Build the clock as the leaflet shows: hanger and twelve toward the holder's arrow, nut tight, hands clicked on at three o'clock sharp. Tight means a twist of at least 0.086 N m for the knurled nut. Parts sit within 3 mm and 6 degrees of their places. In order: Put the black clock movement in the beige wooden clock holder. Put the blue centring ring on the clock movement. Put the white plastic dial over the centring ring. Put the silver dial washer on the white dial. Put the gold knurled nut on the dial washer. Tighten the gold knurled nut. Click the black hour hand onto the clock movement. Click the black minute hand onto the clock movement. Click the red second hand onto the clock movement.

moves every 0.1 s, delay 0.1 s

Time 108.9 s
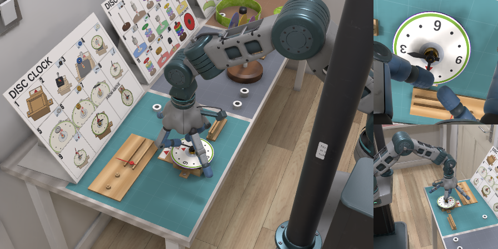C543 R491713459499600503413501450013t500484627i624500638m500516627r376500638e549610434

R451507495499507499500
R451510495499507500500
R454512495499506500500
R458513496499506500500
R468514497500505501500
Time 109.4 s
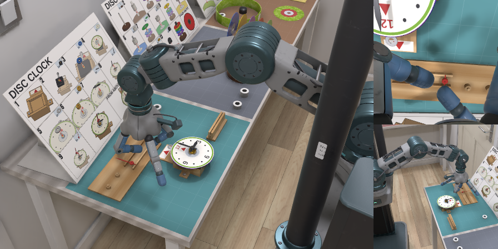C543 R467718456501600500408501461013t500484627i624500638m500516627r376500638e528625433

R480514498
R491509500500501501500
hold
hold
R500500500
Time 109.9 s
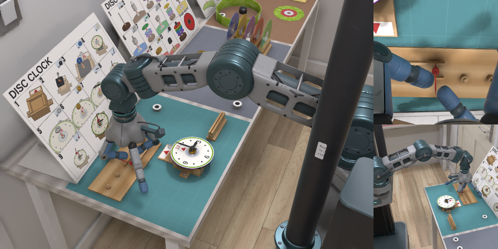C543 R461722456501600500407501464013t500484627i624500638m500516627r376500638e523631432

R500500500
hold
R500503500
R500507500
R500512500
